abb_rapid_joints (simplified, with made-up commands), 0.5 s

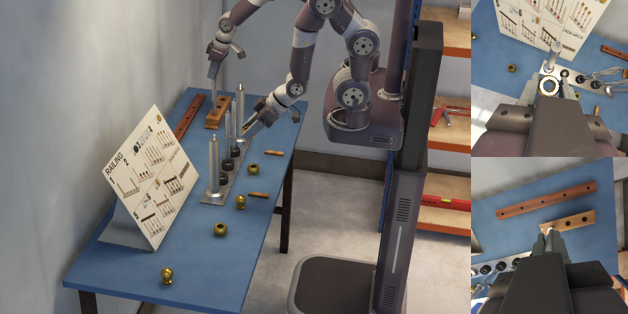R joints 5 42 20 73 0 29 0, 603 -236 212, 28 -2 -96, -9 -100 0, 19. L joints 10 -5 37 142 0 -34 0, 366 241 270, 64 11 -76, 17 -99 0, 43. Torso joints 789. Base. Camera -27 2129 1415, 19 -82 -54, -97 -23 1
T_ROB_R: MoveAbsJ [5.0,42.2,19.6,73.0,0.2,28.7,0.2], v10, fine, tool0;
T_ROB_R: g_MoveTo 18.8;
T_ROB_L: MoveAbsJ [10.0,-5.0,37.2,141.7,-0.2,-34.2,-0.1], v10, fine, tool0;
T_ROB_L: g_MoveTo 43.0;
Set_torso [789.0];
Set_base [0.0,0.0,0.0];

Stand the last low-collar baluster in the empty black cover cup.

T_ROB_R: MoveAbsJ [-2.9,33.4,19.5,79.0,0.6,32.1,-0.3], v200, fine, tool0;
T_ROB_R: g_MoveTo 0.3;
T_ROB_L: g_MoveTo 32.9;
Set_base [0.1,0.0,0.0];
